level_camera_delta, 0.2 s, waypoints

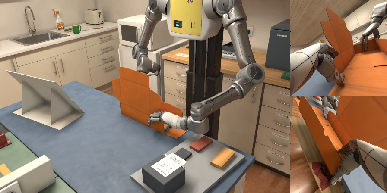R -73 723 1364, -13 99 -2, -24 -5 -97, 97, tips 9 -7 134, 24 104 137, 7 108 135, -11 110 131. L 22 715 1099, -57 70 43, 74 66 -10, 58, tips 13 -16 131, 25 -90 135, 7 -90 135, -11 -91 131. Base. Camera 1592, -3 45 89, 100 6 0

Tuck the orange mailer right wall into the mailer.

R492499502501487497499t499499500i500504498m500499500r499498501 L501506501499501501513t498515500i502503500m499500500r500500500 B500500500
